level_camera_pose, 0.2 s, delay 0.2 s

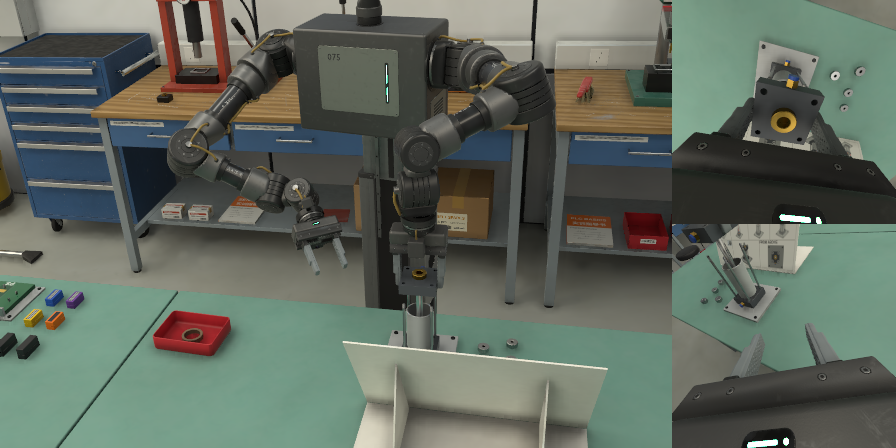R -68 891 1479, 31 50 -81, -93 0 -36, 58. L 122 820 1287, 1 100 0, 97 -1 -23, 74. Camera 1018, -3 47 88, 100 6 0
R483723620531550419407500464058 L530705572501600500597499477074

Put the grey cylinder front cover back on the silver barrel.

L530712572501600500597499477065
